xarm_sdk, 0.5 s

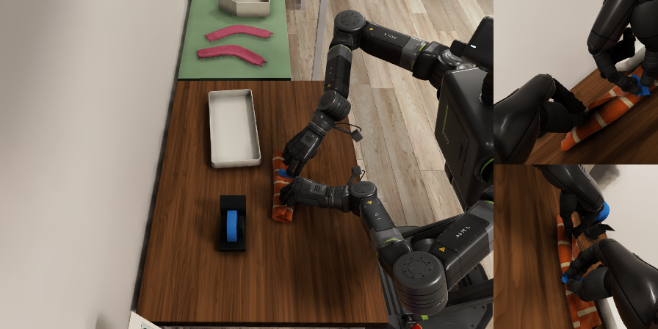R 509 -60 30, 28 0 -96, 62 76 18, 2, tips 15 39 124, 24 55 125, 6 56 125, -10 41 66, -22 39 59. L 548 43 35, 58 -21 -79, -74 27 -61, 0, tips 18 -39 125, 25 -50 126, 8 -48 126, -10 -43 56, -22 -42 51. Base. Camera 683 863 1078, -2 -68 -74, -100 5 -1
right.set_servo_cartesian([508.6, -60.1, 30.0, 169.4, 12.6, 138.7])
right.set_gripper_position(19)
right.move_thumb(15.2, 38.5, 123.9)
right.move_index(23.9, 55.3, 125.3)
right.move_middle(6.3, 55.9, 125.2)
right.move_ring(-9.8, 40.5, 66.1)
right.move_little(-21.7, 39.5, 59.2)
left.set_servo_cartesian([547.7, 42.5, 35.2, -142.1, -0.1, -109.8])
left.set_gripper_position(0)
left.move_thumb(17.8, -39.4, 125.5)
left.move_index(25.3, -49.6, 125.5)
left.move_middle(7.8, -47.9, 126.0)
left.move_ring(-10.0, -42.7, 55.6)
left.move_little(-21.8, -41.9, 50.7)
base.move(0.0, 0.0, 0.0)

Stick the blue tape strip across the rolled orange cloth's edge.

right.set_servo_cartesian([510.8, -60.2, 22.2, 169.4, 12.5, 138.7])
right.set_gripper_position(22)
right.move_thumb(15.3, 38.2, 124.0)
right.move_index(23.9, 55.2, 125.3)
right.move_middle(6.3, 55.8, 124.7)
right.move_ring(-9.8, 40.7, 66.1)
right.move_little(-21.5, 39.5, 59.2)
left.set_servo_cartesian([547.7, 42.7, 35.3, -142.1, 0.0, -109.8])
left.move_thumb(17.5, -65.3, 114.7)
left.move_index(20.2, -37.2, 120.3)
left.move_middle(5.1, -36.3, 118.7)
left.move_ring(-10.1, -42.9, 55.3)
left.move_little(-21.4, -41.7, 51.0)
base.move(0.2, 0.0, 0.0)
